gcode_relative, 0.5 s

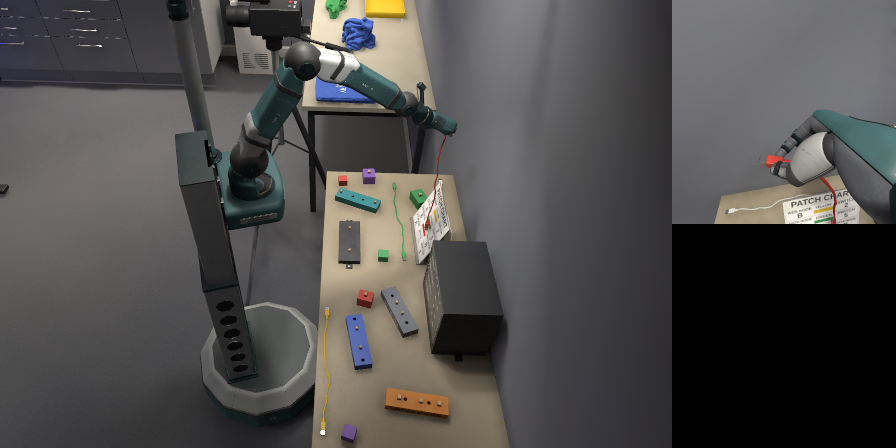R 721 37 431, 42 52 -74, 72 -69 -7, 1, tips 13 36 124, 16 58 125, 7 45 62. Base. Camera -16 -1187 1423, 20 66 -73, 96 -27 2

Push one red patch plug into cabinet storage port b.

G91 G1 X0.0 Y0.0 Z0.0 A0.0 B0.0 C0.0 S0.0
M100 (thumb) 1.4 -0.1 0.0
M100 (base) 23.0 0.0 0.3
